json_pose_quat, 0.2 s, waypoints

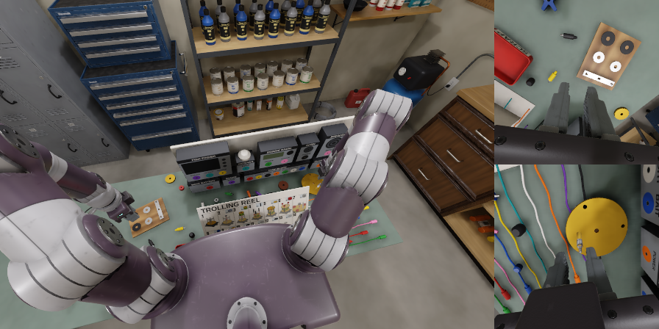R 330 -446 128, 0 0 -100, 100 -6 0, 26. L 304 340 241, 0 1 -100, 87 50 1, 22. Base. Camera 10 -16 897, 53 -12 -84, -22 -98 0
{"right": {"position": [0.330, -0.446, 0.128], "rotation": [0.002, 0.728, 0.685, 0.000], "gripper": 0.026}, "left": {"position": [0.304, 0.340, 0.241], "rotation": [0.000, -0.501, -0.865, -0.003], "gripper": 0.022}, "base": [0.000, 0.000, 0.000]}

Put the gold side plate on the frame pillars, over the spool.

{"right": {"position": [0.331, -0.447, 0.123]}}
